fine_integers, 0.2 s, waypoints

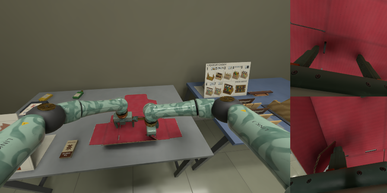R 458 -66 33, 1 1 -100, 100 -2 1, 0. L 541 94 15, 1 0 -100, -1 -100 0, 100. Base. Camera 148 -8 603, 76 -7 -65, -9 -100 0
45848,-6568,3332,-22371,-22027,-236,0,54142,9401,1478,31414,-133,83,9974,0,0,0

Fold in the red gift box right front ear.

49900,-10328,3617,-26683,-16251,-602,0,53918,9514,343,31478,-147,-109,10030,31,45,1
